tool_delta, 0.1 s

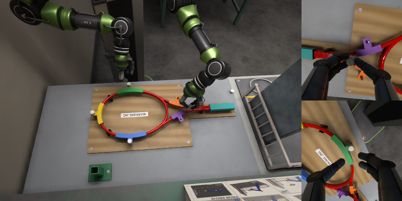R -97 686 492, 9 100 1, 31 -3 95, 30, tips 0 -24 145, 12 23 146, -12 23 147. L 201 734 356, 2 99 -17, -100 1 -10, 10, tips 0 13 145, 12 -14 146, -12 -15 146. Base. Camera 825, 2 89 46, 100 -2 0

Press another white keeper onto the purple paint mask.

R500500500500500500501t500500500i500500500m500500499 L543538498498501510490t500493497i500506498m500506498 B500500500
